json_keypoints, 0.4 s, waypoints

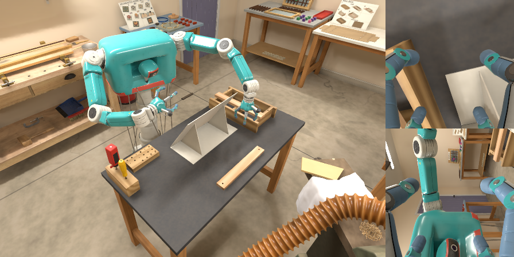R 444 -10 347, -41 91 1, -65 -29 -70, 92, tips 0 -53 123, 53 0 123, 0 53 123, -53 0 123. L 585 411 139, 1 0 -100, 71 -70 1, 92, tips 0 52 123, 52 0 123, 0 -53 123, -52 0 123. Base. Camera 1404 -455 1033, -65 40 -65, 52 86 1
{"right": {"points": [493.9, -119.8, 345.8, 481.1, 5.8, 386.0, 407.9, -26.8, 307.1], "thumb": [0.0, -52.9, 123.4], "index": [52.9, 0.0, 122.9], "middle": [0.0, 53.0, 123.1], "ring": [-53.0, 0.0, 123.0]}, "left": {"points": [583.5, 411.1, 259.1, 624.1, 372.0, 139.4, 544.9, 450.4, 138.8], "thumb": [0.0, 52.4, 123.2], "index": [52.4, 0.0, 122.6], "middle": [0.0, -52.5, 123.0], "ring": [-52.1, 0.0, 122.7]}, "base": [0.0, 0.0, 0.000]}

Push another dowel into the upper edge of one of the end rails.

{"right": {"points": [494.4, -120.7, 345.7, 481.5, 4.9, 385.9, 408.3, -27.6, 307.1], "thumb": [0.0, -52.8, 123.4], "index": [52.6, 0.0, 122.9], "middle": [0.0, 52.7, 123.1], "ring": [-53.5, 0.0, 122.9]}, "left": {"points": [584.1, 409.5, 259.4, 624.3, 370.1, 139.7, 545.7, 449.3, 139.2], "thumb": [0.0, 52.8, 122.8], "index": [52.3, 0.0, 122.6], "middle": [0.0, -52.6, 122.9], "ring": [-52.3, 0.0, 122.7]}, "base": [-13.4, 12.1, -0.215]}
